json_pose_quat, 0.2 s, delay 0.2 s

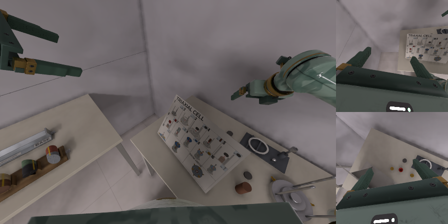R 445 -351 1211, 54 -9 -84, -17 -99 0, 110. L 396 230 1412, 69 -45 -57, -71 -59 -40, 110. Base. Camera 108 -4 1511, 68 -3 -73, -4 -100 0
{"right": {"position": [0.445, -0.351, 1.211], "rotation": [0.023, 0.955, -0.083, 0.285], "gripper": 0.110}, "left": {"position": [0.396, 0.230, 1.412], "rotation": [0.018, 0.759, -0.454, 0.466], "gripper": 0.110}, "base": [0.000, 0.000, 0.000]}

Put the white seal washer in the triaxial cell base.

{"right": {"position": [0.427, -0.420, 1.116], "rotation": [0.037, 0.961, -0.198, 0.188]}}
